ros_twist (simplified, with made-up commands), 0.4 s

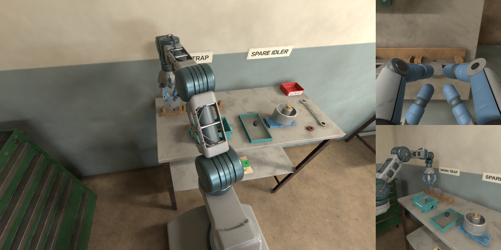R 696 101 109, 0 -1 -100, 73 68 0, 28, tips 0 -23 157, 24 0 157, 0 24 157, -23 0 157. Base. Camera 17 148 650, 65 -13 -75, -20 -98 0

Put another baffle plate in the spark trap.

twist: {linear: {x: 0.000, y: 0.001, z: -0.033}, angular: {x: 0.02, y: 0.00, z: 0.00}}
gripper: {position: 0.028}
thumb: {thumb_x: 0.000, thumb_y: -0.003, thumb_z: 0.000}
index: {index_x: 0.000, index_y: 0.000, index_z: 0.000}
middle: {middle_x: 0.000, middle_y: -0.003, middle_z: 0.000}
ring: {ring_x: 0.000, ring_y: 0.000, ring_z: 0.000}
cmd_vel: {linear: {x: 0.000, y: 0.000}, angular: {z: 0.000}}
